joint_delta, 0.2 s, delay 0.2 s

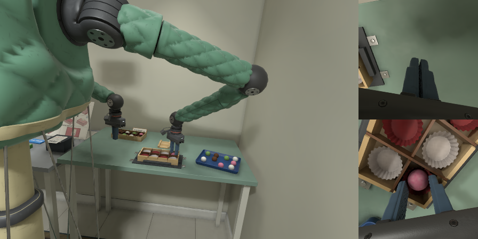R joints 61 64 -102 110 62 -60 93, 581 -392 48, 0 0 -100, 63 78 0, 33. L joints 73 22 -113 118 61 -73 89, 486 -56 123, 0 0 -100, 26 97 0, 2. Torso joints 926. Base. Camera -492 -586 541, 95 16 -26, 19 -98 9

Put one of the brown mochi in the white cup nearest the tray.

R525547506484550505420506 L499499499499499500500504 T501 B500500500
